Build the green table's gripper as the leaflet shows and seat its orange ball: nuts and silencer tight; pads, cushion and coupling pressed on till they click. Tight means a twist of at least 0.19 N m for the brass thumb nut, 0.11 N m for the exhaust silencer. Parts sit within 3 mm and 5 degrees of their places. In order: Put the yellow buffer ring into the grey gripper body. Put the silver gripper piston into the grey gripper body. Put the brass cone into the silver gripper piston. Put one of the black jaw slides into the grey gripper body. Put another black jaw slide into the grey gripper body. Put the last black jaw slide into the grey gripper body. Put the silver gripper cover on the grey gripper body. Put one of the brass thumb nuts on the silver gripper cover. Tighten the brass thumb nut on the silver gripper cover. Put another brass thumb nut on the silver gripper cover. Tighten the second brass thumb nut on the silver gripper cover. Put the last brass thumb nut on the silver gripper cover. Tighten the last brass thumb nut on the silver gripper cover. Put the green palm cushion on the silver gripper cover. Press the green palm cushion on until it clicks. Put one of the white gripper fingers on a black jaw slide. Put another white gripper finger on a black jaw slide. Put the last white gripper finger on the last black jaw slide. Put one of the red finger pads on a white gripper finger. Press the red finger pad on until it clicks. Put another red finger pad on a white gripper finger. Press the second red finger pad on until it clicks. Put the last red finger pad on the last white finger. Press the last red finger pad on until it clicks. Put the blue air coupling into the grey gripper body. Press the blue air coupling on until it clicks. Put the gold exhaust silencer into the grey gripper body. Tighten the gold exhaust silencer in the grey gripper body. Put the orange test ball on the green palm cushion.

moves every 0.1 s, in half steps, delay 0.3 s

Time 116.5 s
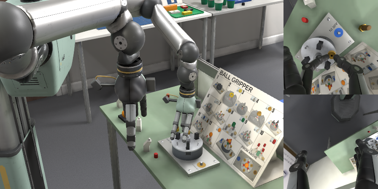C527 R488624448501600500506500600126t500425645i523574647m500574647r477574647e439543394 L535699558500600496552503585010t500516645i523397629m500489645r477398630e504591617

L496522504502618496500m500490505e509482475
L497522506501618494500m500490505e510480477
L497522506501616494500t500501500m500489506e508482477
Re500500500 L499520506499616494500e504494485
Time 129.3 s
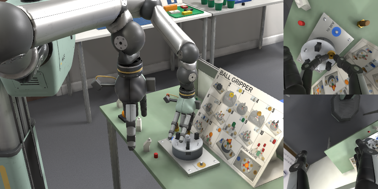C527 R488624448501600500506500600126t500425645i523574647m500574647r477574647e439543394 L536699558501600496561503579011t500516645i523397629m500487646r477398630e503593618

L498518504502616496500m500494504e508476477
L498520504502616496500
L498520504502618496500
L498520504499616494500
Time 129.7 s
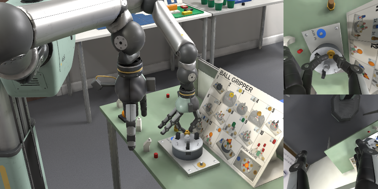C527 R488624448501600500506500600126t500425645i523574647m500574647r477574647e439543394 L536699558501600496600499505011t500515645i523397629m500486646r477398630e505586615

L498520504499618494500e503498492
Re502500500 L498520504499616494500e502512498
L500520502499616494500e502510498
L500520502500616496500t500501500m500494505e502516498
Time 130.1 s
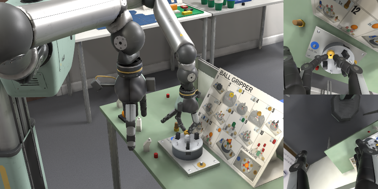C527 R488624448501600500506500600126t500425645i523574647m500574647r477574647e439543394 L535699558501600496567497426012t500515645i523397629m500486646r477398630e507579610

L498520500500618496500e502514498
L498520500498618496500e500514502
L498512498498592498500
L496496498496546500500
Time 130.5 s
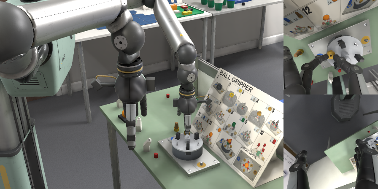C527 R488624448501600500506500600126t500425645i523574647m500574647r477574647e439543394 L535699559501600497487498401011t500515645i523397629m500487646r477398630e507579610

L496492500m500492504
L498494504
Lm500503498
L496496500500500498500m500505497
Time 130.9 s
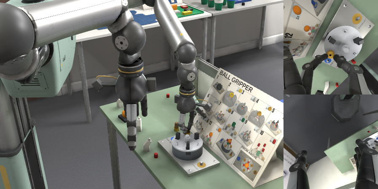C527 R489624448500600500506500600126t500425645i523574647m500574647r477574647e439543394 L536699558501600496439497421016t500516645i523397629m500483650r477398630e507577610

Lm500505497
Lm500503498
L498500502500476502500
L496502502500434502500
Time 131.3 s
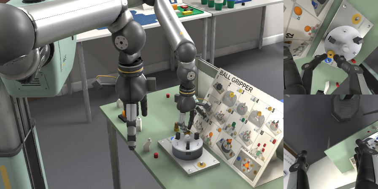C527 R488624448501600500506500600126t500425645i523574647m500574647r477574647e439543394 L535698558501600496439497421014t500516645i523397629m500484648r477398630e506577611

L496500502500404502500
L498498502498396504500
L498500502498394504500
L498500502500394504500
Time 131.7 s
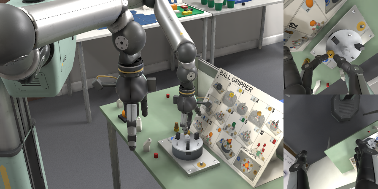C527 R489624448500600500506500600126t500425645i523574647m500574647r477574647e439543394 L535698558501600496468497405012t500516645i523397629m500486647r477398630e506579612

L498500500500394504500
L498500500500396504500e496520504
L498500502500396504500
L498498500500394502500
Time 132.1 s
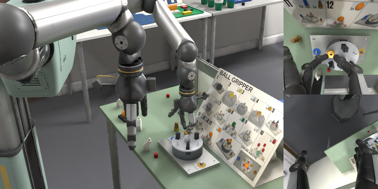C527 R489624448501600500506500600126t500425645i523574647m500574647r477574647e439543394 L535698558501600496547496412012t500516645i523397629m500486647r477398630e505585616

L498500502500394502500
L498498502498394504500
L498500502498396504500
L498500500500394504500
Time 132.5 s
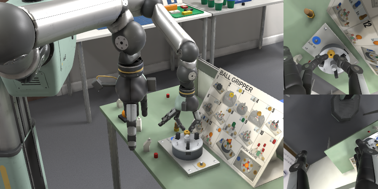C527 R489624448500600500506500600126t500425645i523574647m500574647r477574647e439543394 L535698558501600496596498473012t500516645i523397629m500486647r477398630e503591618

L498498500500394504500e498518498
L498498500500394504500
L498498500500394502500
L496500502500394502500
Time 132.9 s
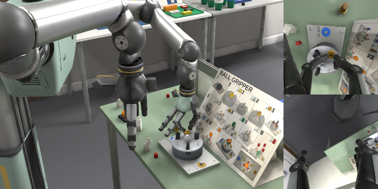C527 R489624449500600500506500600126t500425645i523574647m500574647r477574647e439543394 L535698558500600496586502551012t500516645i523397629m500486647r477398630e502597620

L498500502498394504500e498512498
L498500502498394504500e502496498
L498498500500394504500
L498498500500394504500e502500496
